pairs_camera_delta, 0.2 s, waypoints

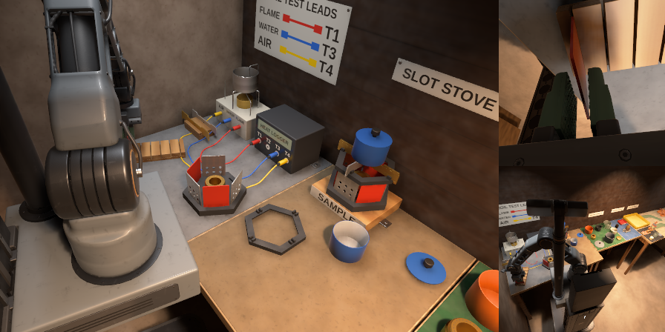R -352 -87 966, -4 79 61, 97 -12 22, 15. Base. Camera 1485, 4 -79 -62

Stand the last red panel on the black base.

position x=-1 y=+3 z=+3 rotation rx=+0.1 ry=+0.0 rz=+0.0 | base forward=+0 left=+0 turn_left=+0.0
